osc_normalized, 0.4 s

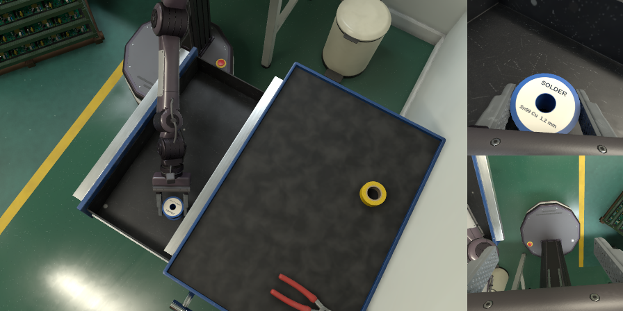R 376 16 1241, 0 0 -100, 0 -100 0, 110. L 671 476 723, 68 40 -61, 50 -86 0, 66. Camera 828 766 2081, -28 -16 -95, -51 86 1

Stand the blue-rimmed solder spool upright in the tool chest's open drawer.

[0.000, 0.000, 0.000, 0.000, 0.000, 0.000, -1.00, 0.000, 0.000, 0.000, 0.000, 0.000, 0.000, -0.63]
